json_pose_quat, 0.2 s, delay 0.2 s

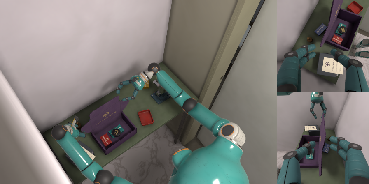R 629 -77 276, 22 89 -41, 97 -15 19, 37, tips 0 -28 145, 12 26 146, -12 27 146. L 662 220 224, 15 -47 -87, -97 -22 -5, 40, tips 0 29 146, 12 -27 147, -12 -27 147. Base. Camera 13 509 1660, 34 -41 -85, -73 -68 3
{"right": {"position": [0.629, -0.077, 0.276], "rotation": [0.287, -0.603, -0.583, -0.462], "gripper": 0.037, "thumb": [0.000, -0.028, 0.145], "index": [0.012, 0.026, 0.146], "middle": [-0.012, 0.027, 0.146]}, "left": {"position": [0.662, 0.220, 0.224], "rotation": [0.139, 0.753, -0.608, 0.213], "gripper": 0.040, "thumb": [0.000, 0.029, 0.146], "index": [0.012, -0.027, 0.147], "middle": [-0.012, -0.027, 0.147]}, "base": [0.000, 0.000, 0.000]}

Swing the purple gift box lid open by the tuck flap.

{"right": {"position": [0.637, -0.051, 0.262], "rotation": [0.289, -0.603, -0.586, -0.458], "gripper": 0.038}, "left": {"position": [0.662, 0.220, 0.225], "index": [0.012, -0.028, 0.147], "middle": [-0.012, -0.028, 0.147]}}
